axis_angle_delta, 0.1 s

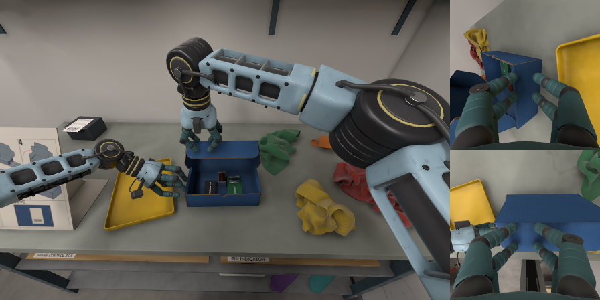R 508 64 1035, 18 1 -98, 2 -100 -1, 24, tips 18 -19 130, 19 21 130, -19 20 131, -19 -20 131. L 474 146 884, 1 -77 -64, 0 64 -77, 23, tips 18 20 131, 19 -19 131, -19 -19 131, -19 20 131. Base. Camera 132 1 1330, 76 0 -65, 0 -100 0

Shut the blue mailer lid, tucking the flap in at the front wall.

right position: -2.2 -0.2 -3.3; rotation: -0.03 -1.00 0.00 9.5; gripper: 2.4; thumb: 0.0 0.0 0.0; index: 0.0 -0.3 0.1; middle: 0.0 -0.4 -0.1; ring: 0.0 0.4 0.0
left position: 0.0 -0.1 -0.5; rotation: 0.79 0.46 -0.40 0.6; gripper: 0.8; thumb: 0.0 0.0 0.0; index: 0.0 0.7 -0.2; middle: 0.0 0.5 -0.1; ring: 0.0 0.0 -0.1
base: 0.0 0.0 0.0
